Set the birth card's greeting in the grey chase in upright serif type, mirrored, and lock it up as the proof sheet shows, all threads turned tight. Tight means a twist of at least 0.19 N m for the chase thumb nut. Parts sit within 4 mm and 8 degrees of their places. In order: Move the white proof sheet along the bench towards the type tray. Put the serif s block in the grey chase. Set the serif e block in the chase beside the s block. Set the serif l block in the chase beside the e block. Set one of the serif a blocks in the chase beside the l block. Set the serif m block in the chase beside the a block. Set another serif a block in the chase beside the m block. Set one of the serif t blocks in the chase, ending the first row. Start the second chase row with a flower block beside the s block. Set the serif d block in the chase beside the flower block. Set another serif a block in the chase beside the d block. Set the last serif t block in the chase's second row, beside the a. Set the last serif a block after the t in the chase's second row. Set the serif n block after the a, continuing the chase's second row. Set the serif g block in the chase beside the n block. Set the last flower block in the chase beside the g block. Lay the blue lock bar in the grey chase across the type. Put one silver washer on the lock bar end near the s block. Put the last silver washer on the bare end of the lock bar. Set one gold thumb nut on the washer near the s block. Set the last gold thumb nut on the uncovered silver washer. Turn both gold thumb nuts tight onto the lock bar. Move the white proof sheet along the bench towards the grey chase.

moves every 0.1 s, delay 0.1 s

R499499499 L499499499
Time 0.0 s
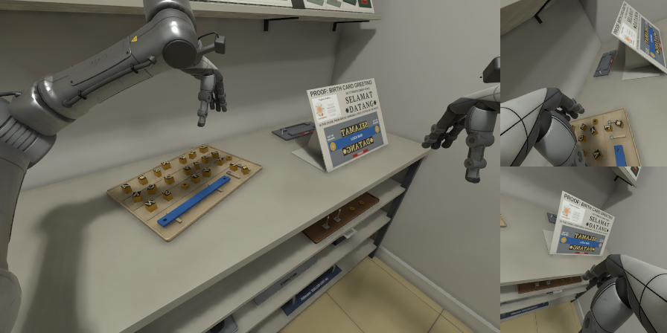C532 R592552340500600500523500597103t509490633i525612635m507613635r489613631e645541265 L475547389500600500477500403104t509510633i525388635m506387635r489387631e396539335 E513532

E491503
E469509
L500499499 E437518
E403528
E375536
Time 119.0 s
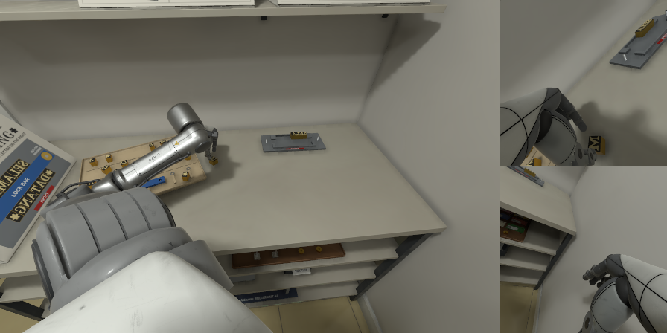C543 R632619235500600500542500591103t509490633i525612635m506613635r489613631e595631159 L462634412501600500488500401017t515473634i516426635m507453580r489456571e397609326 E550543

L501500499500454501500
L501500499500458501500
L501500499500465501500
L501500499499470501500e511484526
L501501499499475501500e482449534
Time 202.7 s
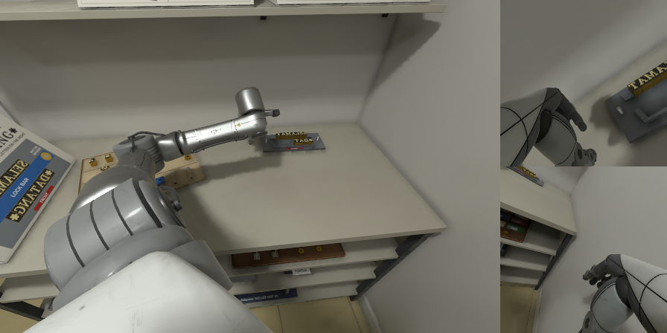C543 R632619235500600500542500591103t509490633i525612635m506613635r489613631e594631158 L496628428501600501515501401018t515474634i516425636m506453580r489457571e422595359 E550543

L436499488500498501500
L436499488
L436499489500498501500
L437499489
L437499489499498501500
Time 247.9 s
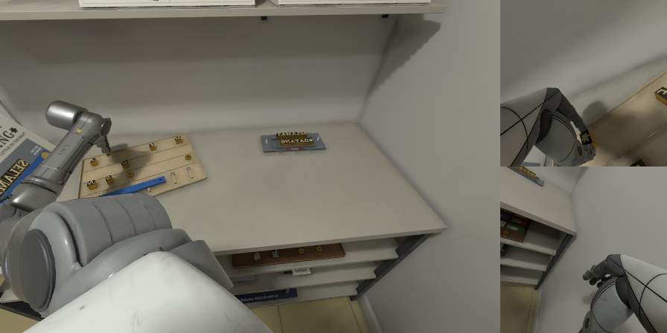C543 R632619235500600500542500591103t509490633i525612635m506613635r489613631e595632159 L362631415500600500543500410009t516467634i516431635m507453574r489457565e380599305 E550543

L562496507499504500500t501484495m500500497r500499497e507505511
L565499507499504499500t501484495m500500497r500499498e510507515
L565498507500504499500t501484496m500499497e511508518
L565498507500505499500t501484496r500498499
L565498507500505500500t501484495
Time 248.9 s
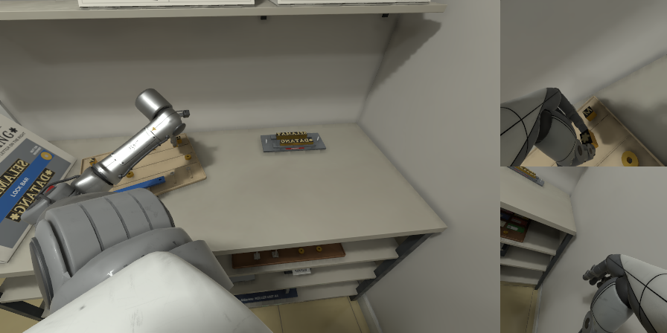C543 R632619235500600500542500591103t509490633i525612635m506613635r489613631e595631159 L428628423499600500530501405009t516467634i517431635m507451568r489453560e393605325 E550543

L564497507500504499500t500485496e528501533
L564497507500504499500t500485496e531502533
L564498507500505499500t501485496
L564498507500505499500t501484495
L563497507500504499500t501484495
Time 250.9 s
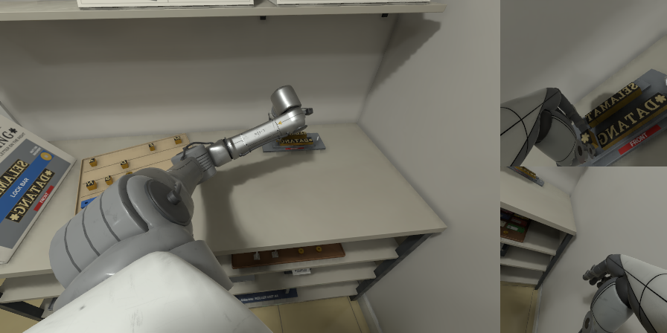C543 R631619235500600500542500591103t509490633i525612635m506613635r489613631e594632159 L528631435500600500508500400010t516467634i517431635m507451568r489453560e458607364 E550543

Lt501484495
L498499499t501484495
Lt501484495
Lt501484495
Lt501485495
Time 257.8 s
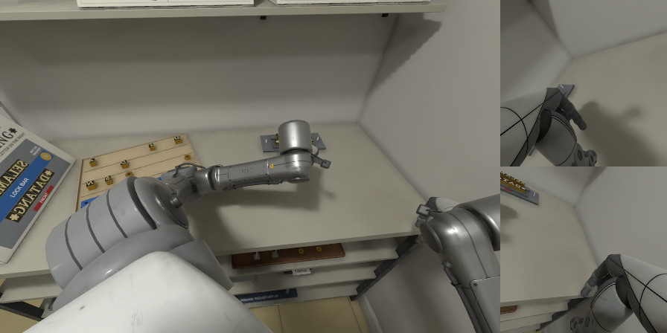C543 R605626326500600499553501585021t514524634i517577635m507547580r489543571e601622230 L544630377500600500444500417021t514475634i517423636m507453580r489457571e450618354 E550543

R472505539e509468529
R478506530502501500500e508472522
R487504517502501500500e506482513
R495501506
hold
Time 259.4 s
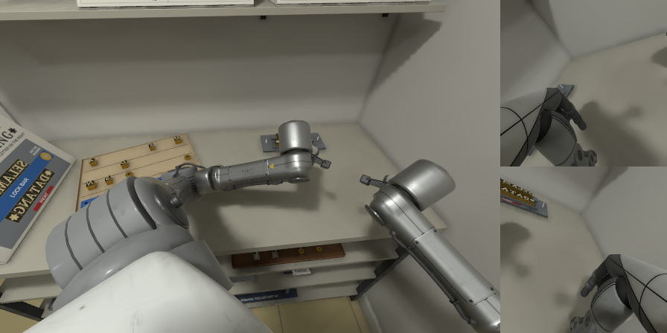C543 R591630345500600500556500583021t514524634i517577635m507547580r489543571e605608244 L544630377500600500444500417021t514475634i517423636m507453580r489457571e450618354 E550543

B501503524
B501504533
B501506542
B501507550
B501508558
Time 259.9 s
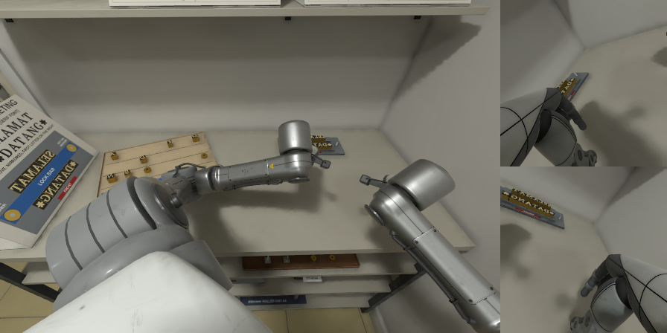C543 R591630345500600500556500583021t514524634i517577635m507547580r489543571e605608244 L544630377500600500444500417021t514475634i517423636m507453580r489457571e450618354 E550543

B501509565
B501510570
B502510575
B502510579
B501511581
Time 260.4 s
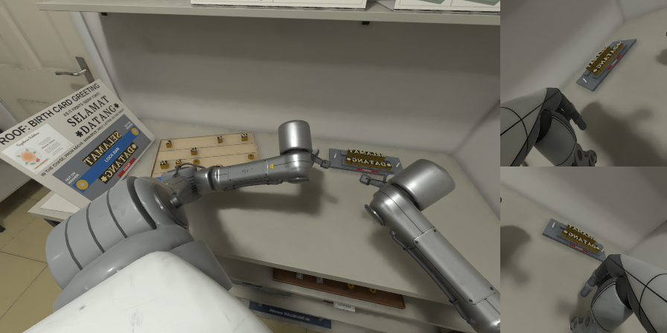C543 R591629345500600500556500583021t514524634i517577635m507547580r489543571e605608244 L544630377500600500444500417021t514475634i517423636m507453580r489457571e450618354 E550543

B501512583
B501512584
B501511582
B502511580
B502510578
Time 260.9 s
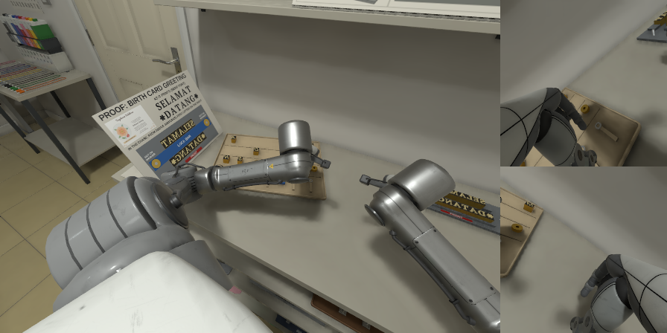C543 R591630345500600500556500583021t514524634i517577635m507547580r489543571e605608243 L544630376500600500444500417021t514475634i517423636m507453580r489457571e450618354 E550543

B501510573
B501509568
R499499498 B501509563
B501508556
B501507548
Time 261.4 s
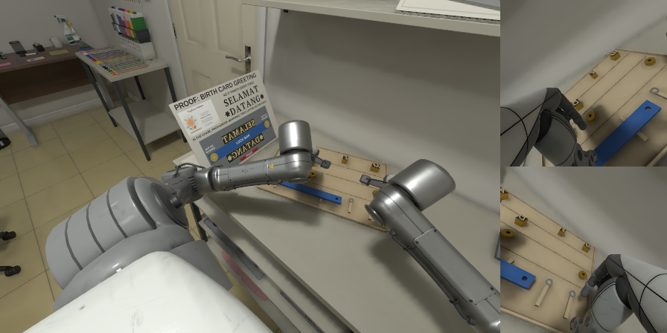C543 R591630345500600500556500583021t514524634i517577635m507547580r489543571e605608243 L544630376500600500444500417021t514475634i517423636m507453580r489457571e450618354 E550543

B501505540
B501504531
B501503522
B500501512
hold
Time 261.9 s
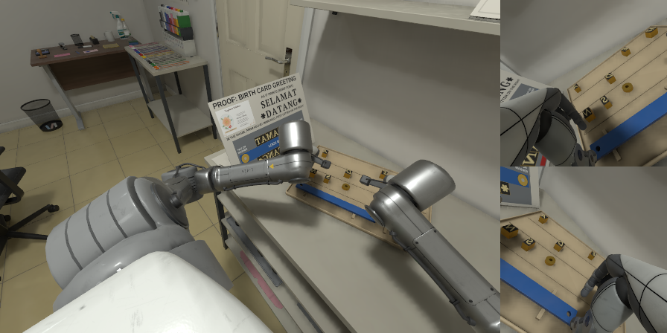C543 R591630345500600500556500583021t514524634i517577635m507547580r489543571e605608243 L544630376500600500444500417021t514475634i517423636m507453580r489457571e450618354 E550543

hold
hold
hold
hold
hold
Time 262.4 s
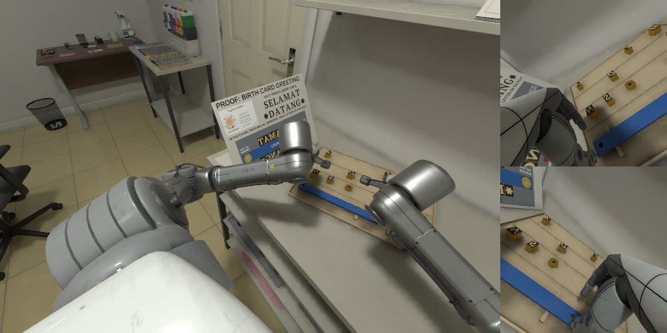C543 R591630345500600500556500583021t514524634i517577635m507547580r489543571e605608244 L544630377500600500444500417021t514475634i517423636m507453580r489457571e450618354 E550543

hold
E493500
E471502
E439504
E409506
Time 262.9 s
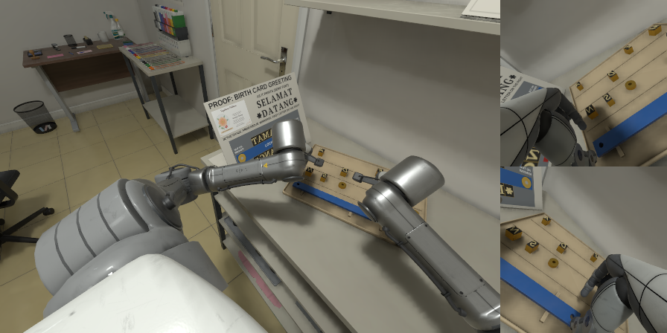C543 R584630350500600500551500586021t514524634i517577635m507547580r489543571e604608250 L535630379500600500449500414021t514475634i517423636m507453580r489457571e443618351 E546543

E395506
E403506
E432504
hold
hold
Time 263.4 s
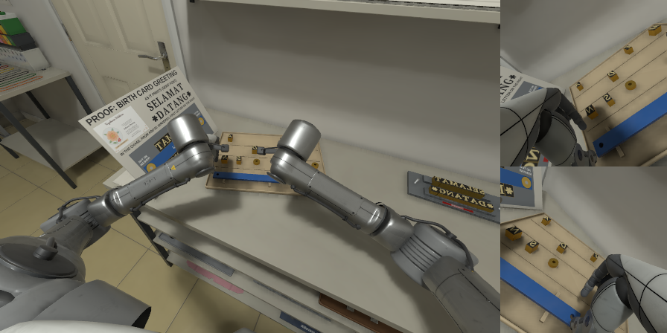C545 R522629376500600500507500600021t514524634i517577635m507547580r489543571e585607296 L466629380500600500493500400021t514475634i517423636m507453580r489457571e395617313 E520545

hold
hold
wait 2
R505501499 L505501499
R508504498500501500500 L509503498500501500500
R507508498 L509506498
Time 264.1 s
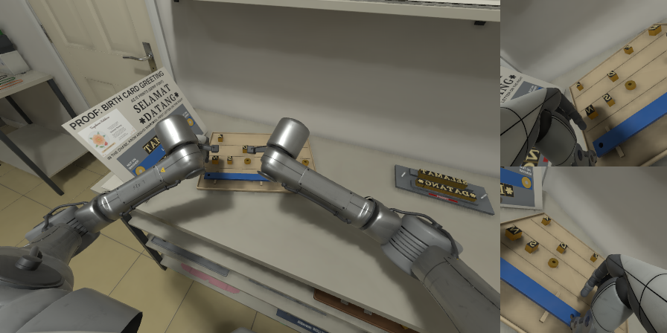C545 R519629377500600500504500600021t514524634i517577635m507547580r489543571e584607298 L462629379500600500496500400021t514475634i517423636m507453580r489457571e394618311 E518545

R503509498 L505508499
R501505499 L501506499
R500501499
hold
hold
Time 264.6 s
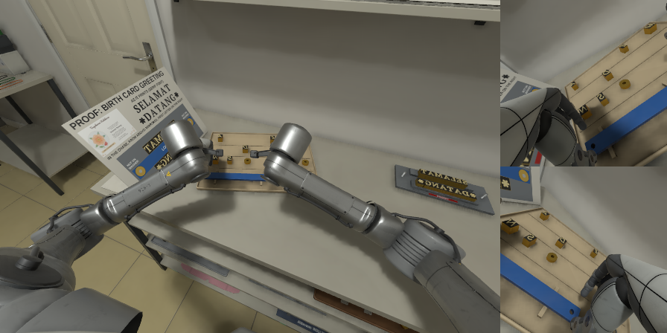C545 R520633377500600500505500600021t514524634i517577635m507547580r489543571e584609296 L464633379500600500495500400021t514475634i517423636m507453580r489457571e395619310 E518545

hold
hold
hold
R500498499
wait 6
R500504499 L500503499
R499508499 L499507499
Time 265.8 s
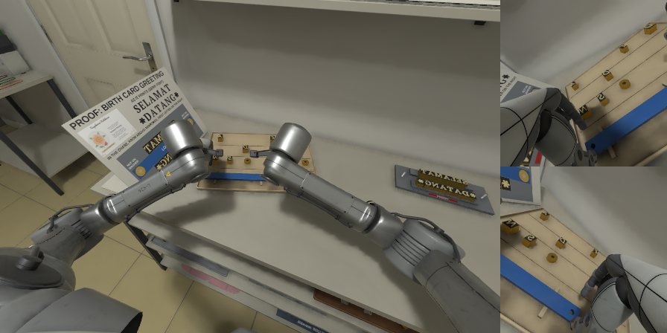C545 R520633377500600500505500600021t514524634i517577635m507547580r489543571e584609296 L464633379500600500495500400021t514475634i517423636m507453580r489457571e395619310 E518545

R499511499 L499510498
R500512499 L500512498
R501511499 L500512498
R501510499 L501510499
R501507499 L501506499
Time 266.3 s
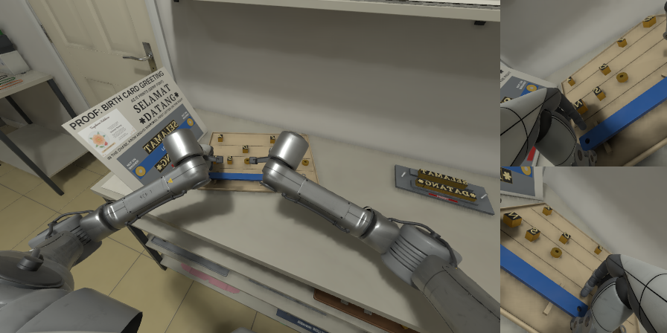C545 R520639377500600500504500600021t514524634i517577635m507547580r489543571e584611295 L463639379500600500495500400021t514475634i517423636m507453580r489457571e394621307 E518545

R501504499 L501503499
L500501499
hold
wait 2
Rt501504500i500497500 Lt501497500i500504500
Rt501506500i500495500 Lt501496500i500505500
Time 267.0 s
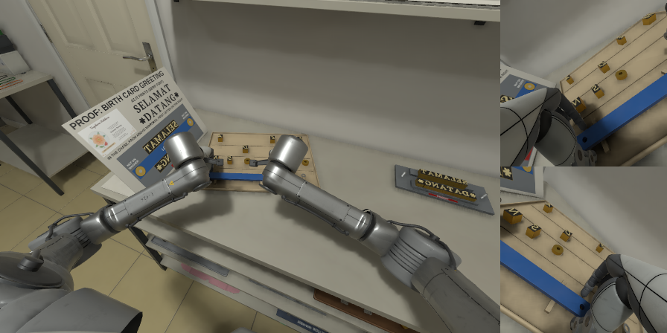C545 R520641377500600500505500600021t514524634i517577635m507547580r489543571e583612294 L463641379500600500495500400021t514475634i517423636m507453580r489457571e394622306 E518545

Li500505500
Rt501505500i500495500 Lt501497501i500506500
Rt501504500i500495500 Lt501497501i500506500
Rt500499500i500497500 Lt501496500i500506500
Rt501507498i501492498m500500499r500500499 Lt500496499i500505499
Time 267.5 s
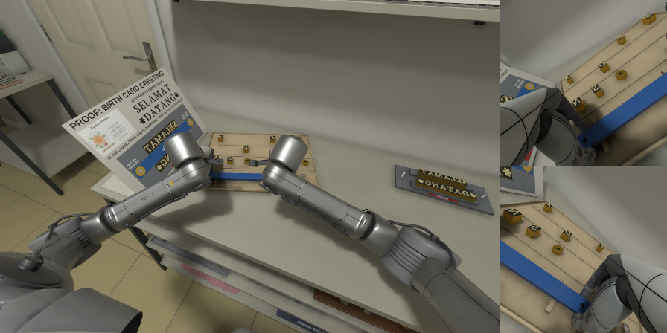C545 R520641377500600500505500600013t515530634i517572636m507547580r489543571e584612294 L463640379500600500495500400014t515471635i517429636m507453580r489457571e394622306 E518545

R500500498t501515495i502485495m500500496r500500497 Lt501488496i502513496m500500498r500500498
Rt502522493i503480493 Lt502480494i503520493m500500496r500500497
Rt502521493m500500496r500500497 Lt502478493i503521492r500500497
R500494499t502521493i503480493m500500497r500500497 L501494499t502477493i503521492m500500497r500500497
R501485499t502521494m500500497r500500497 L501485499t502477493m500500497r500500497
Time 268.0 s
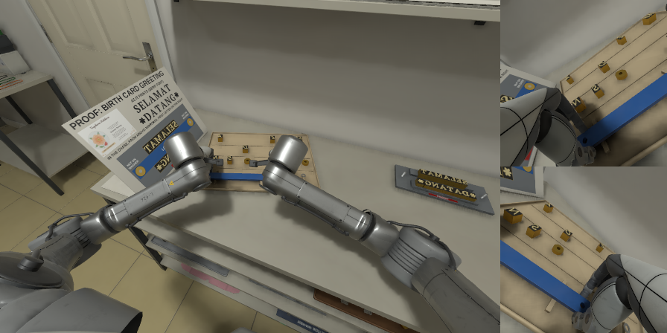C545 R520641377500600500505500600011t515531634i517570635m507547576r489543568e583613294 L463640379500600500495500400011t515470634i516432635m507453576r489456568e394622306 E518545

R506476502t502521494m500500497r500500497 L506476503t502477493m500500497r500500497
R515472507500501500500t502521494m500500497r500501497e508483510 L515471510500501500500t502477493m500500497r500500497
R526476514500503500500t502521493m500500497r500501497 L527476518500503500500t502477493m500500497r500499497
R536485519499504500500t502521493m500500497r500501497 L537485526500504500500t502477493m500500497r500499497
R540492522500504500500t502521493m500500497 L541492529500504500500t502477493m500500497
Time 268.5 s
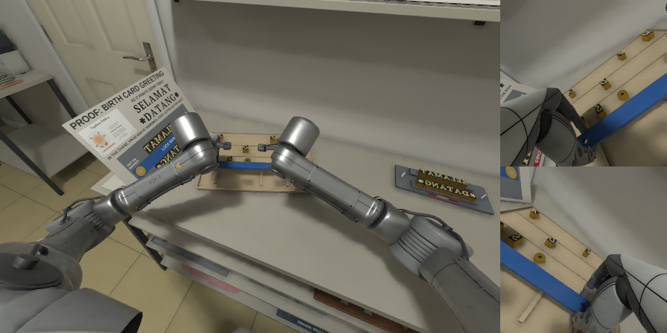C545 R528630381500600500507500600011t515531634i517570635m507547571r489544563e587607297 L471630385500600500493500400012t515470634i516432635m507452572r489456563e400618315 E518545

R538495521500503500500t502521493m500501497r500501498 L539494528501504500500t502477493m500500497r500499498
R531496516500503500500t502521493 L532496522501503500500t502477493m500499498e527491521
R523496511501502500500t502521493r500502499 L524497515501502500500t502477493m500499498r500499499
R514497506501501500500t502521493 L514497509t502477493r500499499
Rt502521494 L506498503t502477493
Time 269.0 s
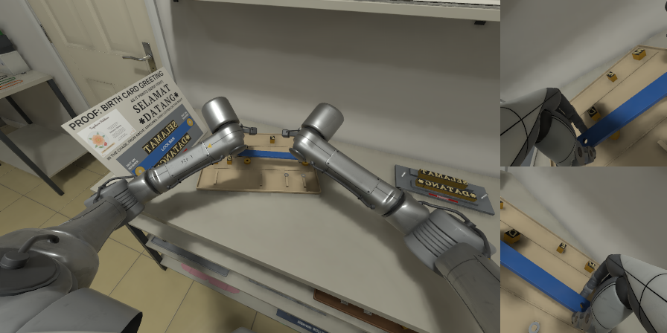C545 R544628390500600500512500599011t515532634i517570635m507548568r489546560e593602297 L488628397499600499488499401012t515470634i516432635m507451568r489454561e416614328 E518545

R501499500t502521494 Lt502477493
Rt502521494 Lt502477493
Rt502521493 Lt502477493
Rt502521493 L501499499t502477493 B500497499
Rt502521493 Lt502477493 B501490496
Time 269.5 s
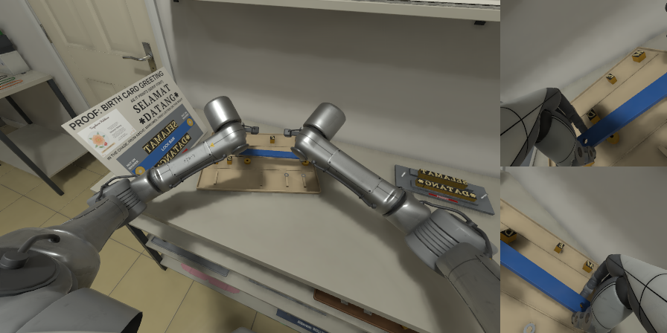C545 R544628391500600500512500599011t515531634i517570635m507548568r489547560e593602297 L488628398500600500487500401012t515470634i516432635m507451567r489454560e417614329 E518545

Rt502521493 Lt502477493 B501479492
Rt502521493 Lt502477493 B502468488
Rt502521493 Lt501477493 B503458484
Rt502521493 Lt501477493 B503449481
Rt502521493 Lt501477493 B503442478
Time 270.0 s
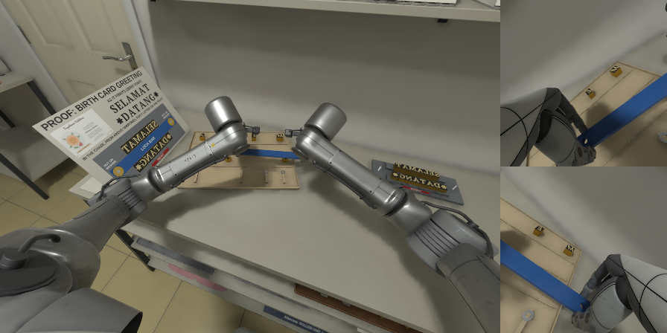C545 R545628391500600500513500599011t515532634i517570635m507548568r489547560e591602298 L489628397500600500487500401012t515470634i516432635m507451567r489454560e415614329 E518545

Rt502521493 Lt501477493 B503437476
Rt502521493 Lt501477493 B503434475
Rt502521493 Lt501477493 B503432474
Rt502521493 Lt501477493 B503433474
Rt502521493 Lt501477493 B503436475
